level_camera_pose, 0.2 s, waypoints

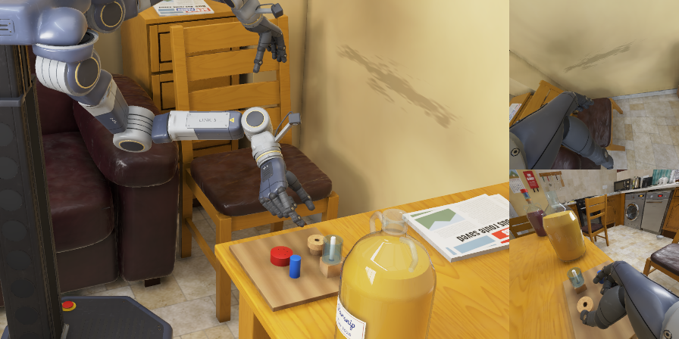R 128 843 1398, 66 70 -26, -36 -1 -93, 38, tips 15 10 124, 15 83 125, 6 44 75, -10 40 66, -22 39 59. L 56 679 1899, 3 100 -5, -61 -2 -80, 96, tips 15 12 123, 21 -106 124, 4 -106 125, -13 -107 122, -28 -104 102. Base. Camera 950, 1 47 88, 100 -2 0
R532711599566570474464499407038t500500500i500500500m500500500r500500500l500500500 L514670725503600495439498420096t500500500i500500500m500500500r500500500l500500500 B500500500

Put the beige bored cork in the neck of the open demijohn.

R533713599567569473463500407038m500500499
